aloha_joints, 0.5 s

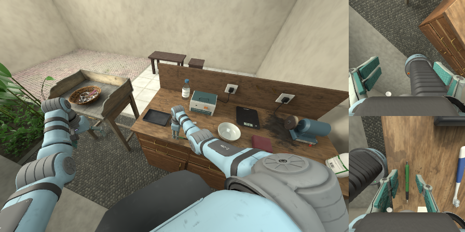R joints 41 4 43 4 -84 -48, 489 -249 34, 0 0 -100, 70 -71 0, 44. L joints 63 0 41 0 -104 0, 552 212 206, 0 0 -100, 0 -100 0, 120. Torso joints 448. Camera 91 -35 727, 60 -29 -74, -44 -90 0
[1.094, 0.000, 0.716, 0.000, -1.810, 0.001, 1.00, 0.719, 0.078, 0.756, 0.063, -1.472, -0.837, 0.37, 0.448]

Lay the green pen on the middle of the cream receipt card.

[1.095, 0.000, 0.712, 0.001, -1.808, 0.001, 1.00, 0.631, 0.122, 0.908, 0.102, -1.539, -0.855, 0.37, 0.448]
